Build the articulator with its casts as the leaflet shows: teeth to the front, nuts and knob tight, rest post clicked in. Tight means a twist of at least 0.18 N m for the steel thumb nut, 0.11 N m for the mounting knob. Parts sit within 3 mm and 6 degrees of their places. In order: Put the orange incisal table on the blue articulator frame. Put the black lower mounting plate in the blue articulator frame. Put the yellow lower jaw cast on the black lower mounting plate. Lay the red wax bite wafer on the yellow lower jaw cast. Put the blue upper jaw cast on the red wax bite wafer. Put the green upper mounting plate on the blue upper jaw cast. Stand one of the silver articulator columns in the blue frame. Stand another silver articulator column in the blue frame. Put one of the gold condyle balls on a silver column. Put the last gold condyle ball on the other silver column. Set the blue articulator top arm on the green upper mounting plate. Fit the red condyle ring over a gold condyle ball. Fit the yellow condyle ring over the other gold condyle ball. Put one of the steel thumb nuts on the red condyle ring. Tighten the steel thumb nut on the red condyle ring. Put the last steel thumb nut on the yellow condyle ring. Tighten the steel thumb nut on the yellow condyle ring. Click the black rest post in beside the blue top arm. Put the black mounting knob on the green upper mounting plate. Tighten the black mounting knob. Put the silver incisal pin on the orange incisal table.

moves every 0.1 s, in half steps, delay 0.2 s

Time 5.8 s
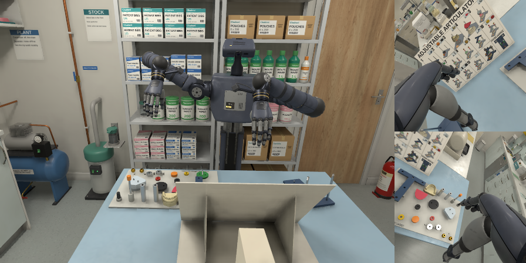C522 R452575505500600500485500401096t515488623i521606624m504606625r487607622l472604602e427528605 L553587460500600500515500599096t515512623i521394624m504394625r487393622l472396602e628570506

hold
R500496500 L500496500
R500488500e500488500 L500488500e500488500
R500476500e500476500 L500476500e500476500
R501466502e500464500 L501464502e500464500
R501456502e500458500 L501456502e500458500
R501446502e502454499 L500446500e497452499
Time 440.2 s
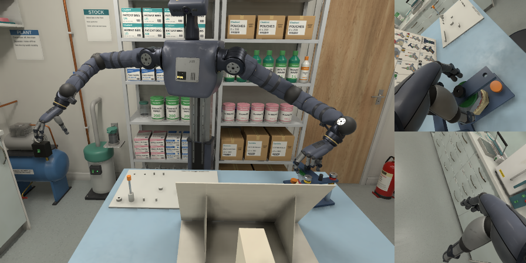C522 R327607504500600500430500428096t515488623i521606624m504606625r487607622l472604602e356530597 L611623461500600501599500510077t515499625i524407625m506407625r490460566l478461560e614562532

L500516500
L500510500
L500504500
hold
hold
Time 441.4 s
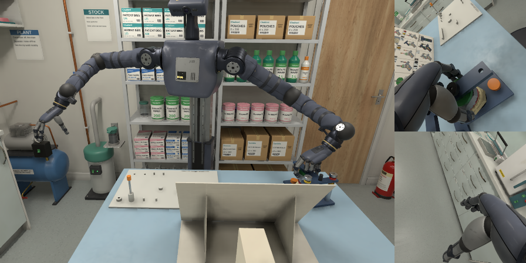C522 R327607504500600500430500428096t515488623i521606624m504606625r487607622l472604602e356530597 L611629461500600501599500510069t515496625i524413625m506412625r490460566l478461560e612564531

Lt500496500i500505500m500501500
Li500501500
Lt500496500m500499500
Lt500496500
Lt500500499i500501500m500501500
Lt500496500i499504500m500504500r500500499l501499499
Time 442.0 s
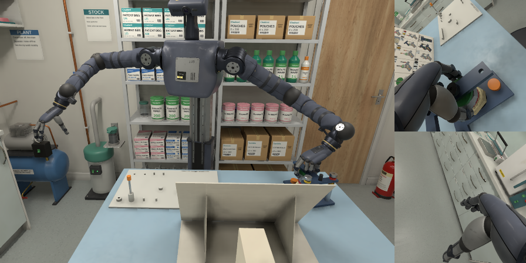C522 R327607504500600500430500428096t515488623i521606624m504606625r487607622l472604602e356530597 L611629461500600501599500510060t515491625i524417625m506415625r490460566l478461560e612564531

Lt500492500i499507500m500506499r500500497l501499497
Lt500489500m500506499
Lr500500497l501500497
Lt500489499i500507499m500507499r500500497
Ll500500498
Lr500500497l500500498
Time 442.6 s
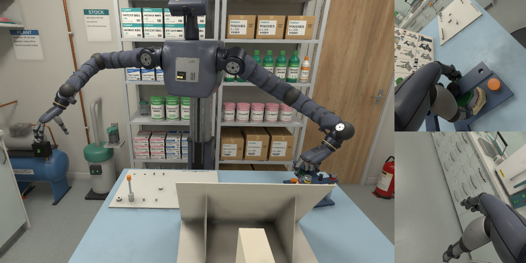C522 R327607504500600500430500428096t515488623i521606624m504606625r487607622l472604602e356530597 L611629461500600501599500510057t515489625i524418626m506416625r490460563l479460556e612564531

L500500500500502500500
L502500499500506500500t501489499r500499497l500499498
L502500499500508500500
L500500500500510500500
L501500502500510500500i499507500r500499499l500499499
hold
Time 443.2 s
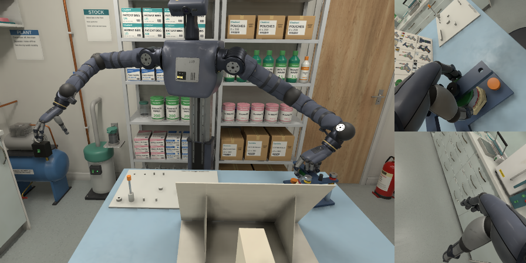C522 R327607504500600500430500428096t515488623i521606624m504606625r487607622l472604602e356530597 L611629460500600501600500507057t516489624i524419625m507417625r490459558l479460553e612564530

hold
Lt499487499i499508499m499508499r499499499l500499499
L502502499t500484498i499510499m499509498
L502504499t500483498r500499499
L502506499
L500506500500496500500m500509499
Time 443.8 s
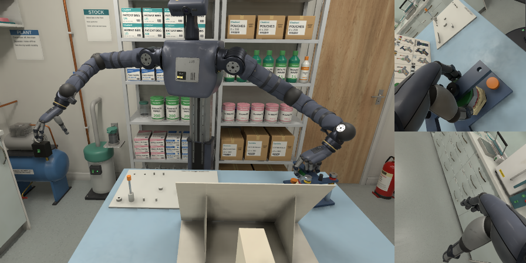C522 R327607504500600500430500428096t515488623i521606624m504606625r487607622l472604602e356530597 L611629461500600501600500503056t516489624i524419625m506417625r490458556l478458551e613563529

L501504502500494500500
L500504504500494500500
L500504504500494500500e502498511
Le503496505
hold
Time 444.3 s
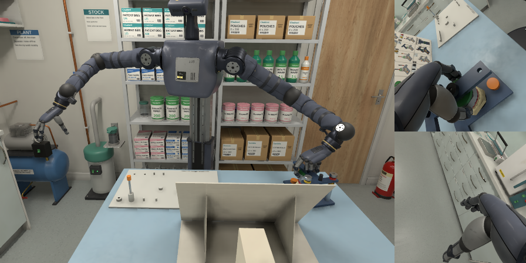C522 R327607504500600500430500428096t515488623i521606624m504606625r487607622l472604602e356530597 L611629461500600501600500506056t515489624i524419625m506417625r490457556l478458551e612564530

L501504502500498500500
hold
Lt501487499i500507500m500507499
L500504500503502501500t500496500i500502500m500502500
L500504500503506501500t500501500i500499500m500499500
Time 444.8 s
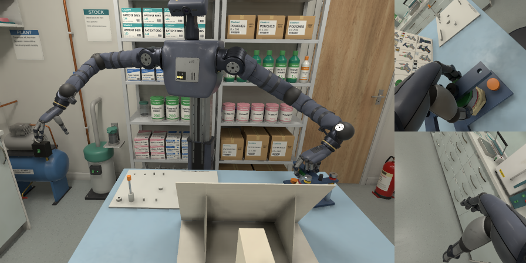C522 R327607504500600500430500428096t515488623i521606624m504606625r487607622l472604602e356530597 L611629461500600500600500508055t515489624i524419625m506417625r490457556l478458551e613563531

L502502499t500502500i500498500m500498500
L501500497t500503500i500497500m500497500
L501496497t500504500i500496500m500496500
L500492500t500507500i500491500m500493500r500500503l501502503
L500488500i500493500m500495500r500501504l500501503
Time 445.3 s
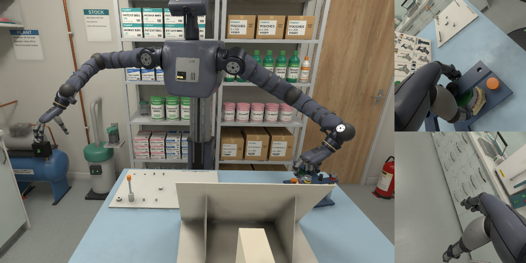C522 R327607504500600500430500428096t515488623i521606624m504606625r487607622l472604602e356530597 L611629461500600502600500506061t515491624i524417625m506414625r490457556l478458551e613563529

L500484500r500502507l500501504
L500476500r500501504l500501502
L500468500r500500503l501502504
L500458500r500500502l501501504
L498452501r500501503l501501503
